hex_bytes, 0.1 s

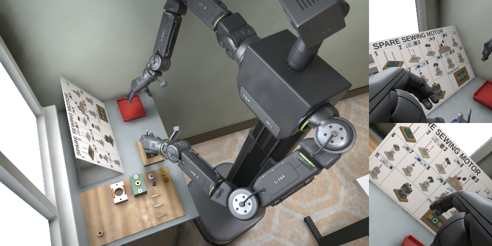R -124 1005 794, 0 100 -1, -93 0 -36, 81, tips 13 -11 103, 20 89 104, 5 90 105, -9 34 55, -18 33 50. L -62 1003 583, -8 79 61, 99 10 0, 19, tips 12 -24 104, 20 -55 105, 5 -55 105, -8 -34 56, -18 -33 50. Base. Camera 1220, 6 83 55, 100 -8 0

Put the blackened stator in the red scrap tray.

7E38008598008008000008008008008008008008008008008008008008008008008067FB8738088037F7C2D800800800800800800800800800800800800800800800800800800
